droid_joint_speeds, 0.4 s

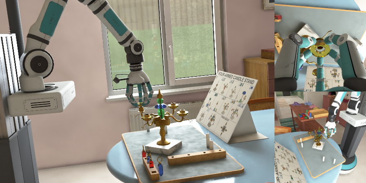R joints -24 20 123 -3 36 -21, 461 175 222, 3 -2 -100, 68 73 0, 43, tips 0 -29 146, 28 -9 146, 17 24 146, -17 24 146, -28 -9 146. Torso joints 707. Base. Camera 434 -1369 543, 1 99 -17, 100 -3 -9

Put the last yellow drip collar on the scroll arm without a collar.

[0.01, 0.02, 0.04, -0.02, -0.10, 0.01, 0.82, 0.000, 0.000, 0.000, 0.000, 0.000, 0.000, 0.000, 0.000, 0.000, 0.000, 0.000, 0.000, 0.000, 0.000, 0.000, 0.000, 0.000, 0.000, 0.000]
